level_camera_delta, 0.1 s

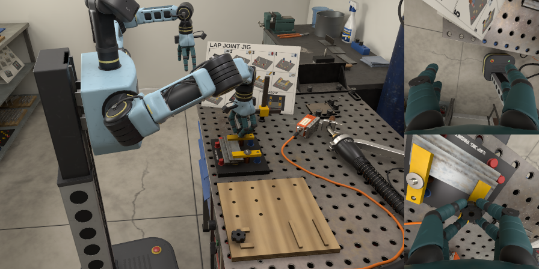R 140 695 1144, 0 100 0, -56 0 83, 14, tips 19 -15 129, 19 15 130, -19 14 129, -19 -15 129. L -75 570 1526, 0 100 0, 27 0 -96, 112, tips 19 66 131, 19 -66 131, -19 -66 131, -19 66 131. Base. Camera 777, -1 53 85, 100 1 0

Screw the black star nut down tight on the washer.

R501499499499553500486t500503499i500496499m500496499r500505499 L500500500500500500500 B500500500
